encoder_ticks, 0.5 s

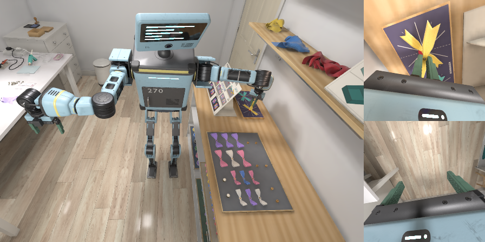R joints 108 -2 85 98 91 95 84, 376 -580 227, 0 0 -100, 0 100 0, 110. L joints 129 69 104 86 -101 -59 -1, -81 725 79, 0 -1 -100, -50 -87 1, 12. Torso joints 460. Base. Camera 1056 5 969, -72 10 -69, 6 100 8
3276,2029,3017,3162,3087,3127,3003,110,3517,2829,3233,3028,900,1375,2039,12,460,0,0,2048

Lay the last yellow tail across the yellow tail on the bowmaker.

3276,2029,3017,3162,3087,3127,3003,110,3516,2835,3248,3022,897,1390,2043,8,460,0,0,2048
